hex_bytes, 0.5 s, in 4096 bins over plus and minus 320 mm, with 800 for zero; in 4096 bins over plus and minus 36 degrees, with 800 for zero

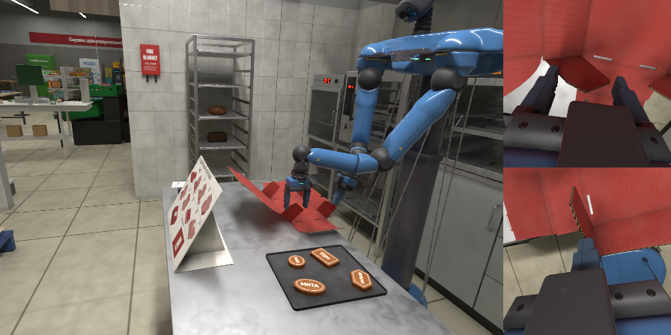R 390 515 1185, -39 90 -20, -24 12 96, 0. L 207 512 1129, -2 100 0, 95 2 30, 77. Base. Camera 1398, 1 30 95, 100 -4 0

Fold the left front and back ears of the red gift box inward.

8F07EB851919B2F5A8FFF7FF9117F076B7F87FC32E800800800
